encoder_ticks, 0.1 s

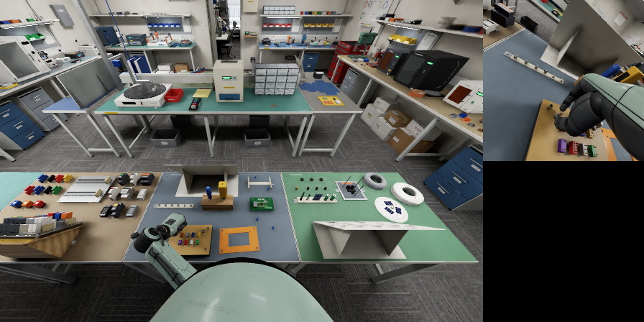R joints -55 7 95 -35 -87 66, 456 339 74, 2 0 -100, 97 -25 2, 5, tips 20 38 148, 21 74 150, 8 51 84, -14 49 75. Torso joints 750. Base. Head 0 45. Camera 111 1 933, 71 0 -71, 0 -100 0
1425,2128,3131,1650,1060,2804,5,20,38,148,21,74,150,8,51,84,-14,49,75,750,0,0,2048,2049,2560

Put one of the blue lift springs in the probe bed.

1456,2122,3168,1659,1050,2761,7,20,37,148,21,75,150,8,51,87,-14,48,78,750,0,0,2048,2049,2561
